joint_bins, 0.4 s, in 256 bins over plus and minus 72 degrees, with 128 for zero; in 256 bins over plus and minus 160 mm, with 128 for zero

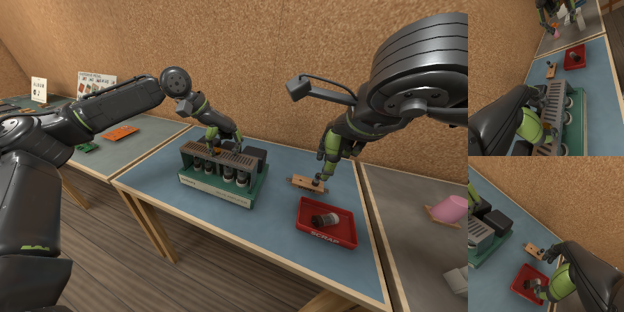R joints 123 36 -85 117 -92 100 -91, 408 -108 229, -1 0 -100, 98 -18 -1, 53, tips 15 13 124, 24 80 125, 7 81 125, -10 41 66, -21 39 59. L joints 107 49 -86 97 112 -70 -14, 479 147 174, 0 1 -100, -44 90 1, 50, tips 15 -14 124, 24 -79 125, 7 -80 126, -10 -40 66, -22 -39 60. Torso joints 325. Camera 106 22 449, 78 19 -60, 24 -97 0

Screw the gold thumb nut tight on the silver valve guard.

128 128 128 128 128 128 128 140 128 128 128 128 128 128 128 128 128 128 128 128 128 128 128 131 128 123 126 112 132 155 119 127 127 128 128 128 128 128 128 128 128 128 128 128 128 128 128
